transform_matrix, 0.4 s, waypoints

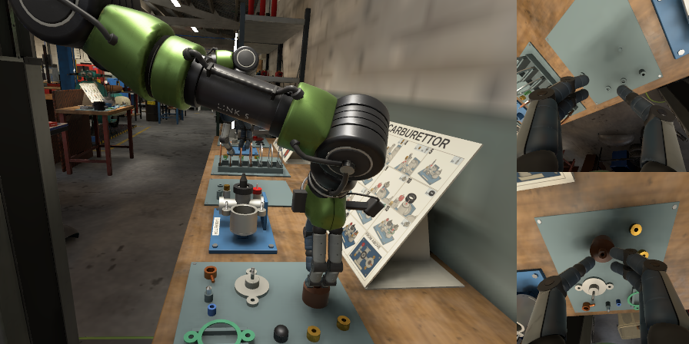R 519 -241 54, 0 0 -100, 1 -100 0, 21, tips 0 -20 145, 12 18 147, -12 18 147. L 397 238 145, 15 18 -97, -62 -75 -24, 40, tips 0 29 146, 12 -28 146, -12 -28 146. Base. Camera 388 -641 331, 8 96 -28, 100 -7 6
right matrix: 1.000 0.014 -0.002 0.519 0.014 -1.000 0.000 -0.241 -0.002 0.000 -1.000 0.054; gripper: 0.021; thumb: 0.000 -0.020 0.145; index: 0.012 0.018 0.147; middle: -0.012 0.018 0.147
left matrix: 0.774 -0.616 0.148 0.397 -0.633 -0.752 0.183 0.238 -0.001 -0.235 -0.972 0.145; gripper: 0.040; thumb: 0.000 0.029 0.146; index: 0.012 -0.028 0.146; middle: -0.012 -0.028 0.146
base: 0.000 0.000 0.000

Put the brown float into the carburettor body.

right matrix: 1.000 0.015 -0.002 0.519 0.015 -1.000 -0.001 -0.240 -0.002 0.001 -1.000 0.044; middle: -0.012 0.019 0.147
left matrix: 0.774 -0.615 0.149 0.397 -0.633 -0.752 0.183 0.238 0.000 -0.236 -0.972 0.145; thumb: 0.000 0.030 0.146; index: 0.012 -0.027 0.146
